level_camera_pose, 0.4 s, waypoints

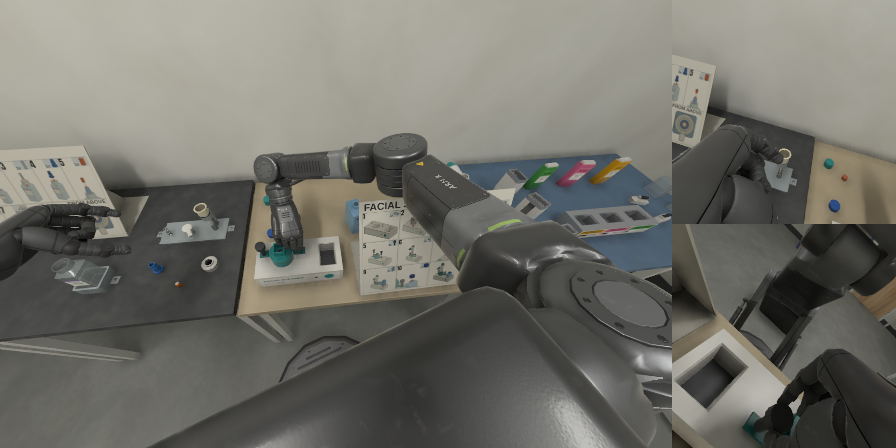R -108 563 335, 1 100 0, 27 0 -96, 13, tips 15 26 124, 15 65 126, 7 43 74, -10 40 66, -21 39 59. L -378 320 214, 57 70 43, 61 0 -79, 54, tips 16 0 125, 15 -93 126, 6 -44 74, -10 -40 66, -22 -39 59. Base. Head -23 54. Camera 689, 0 81 58, 100 0 0
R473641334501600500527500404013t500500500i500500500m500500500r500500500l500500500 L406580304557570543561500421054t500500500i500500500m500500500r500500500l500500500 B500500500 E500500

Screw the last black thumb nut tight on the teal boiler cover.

R473641334500600500449500414000t502521494i503482494m500500495r500500495l501500496 Lr500500499
